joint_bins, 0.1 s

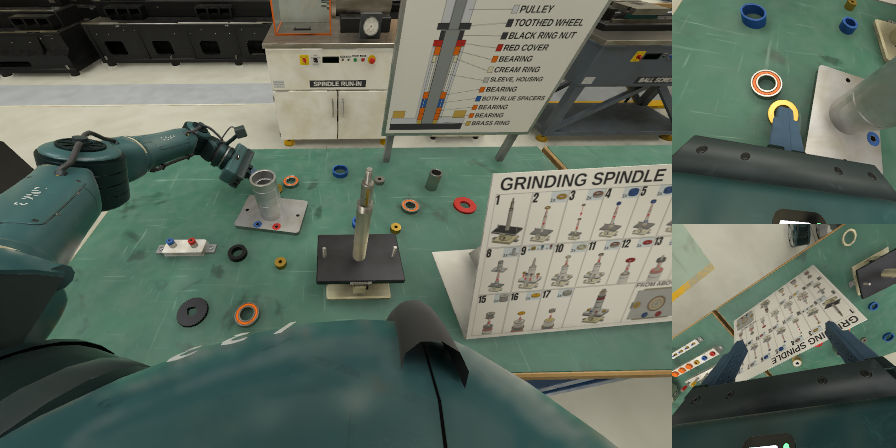R joints -14 135 32 100 -45 93 -150, 386 -306 391, 0 0 -100, 0 100 0, 110. L joints 72 41 -101 31 -26 74 -108, 582 339 21, 15 -73 -66, -98 -20 0, 0. Torso joints 429. Base. Head 15 50. Camera 103 20 503, 62 17 -77, 26 -97 0

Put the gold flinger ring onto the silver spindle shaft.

128 128 128 128 128 128 128 255 127 128 130 121 130 129 129 0 128 128 128 128 128 128
